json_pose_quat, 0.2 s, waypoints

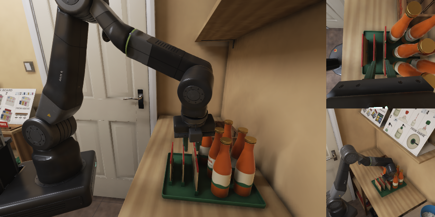R 505 -221 153, 18 32 -93, 93 -35 6, 27. Base. Camera 281 -590 414, 31 90 -29, 94 -33 -1
{"arm": {"position": [0.505, -0.221, 0.153], "rotation": [0.080, -0.804, -0.564, -0.170], "gripper": 0.027}, "base": [0.000, 0.000, 0.000]}

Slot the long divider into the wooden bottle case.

{"arm": {"position": [0.510, -0.243, 0.139], "rotation": [0.081, -0.826, -0.531, -0.173]}}
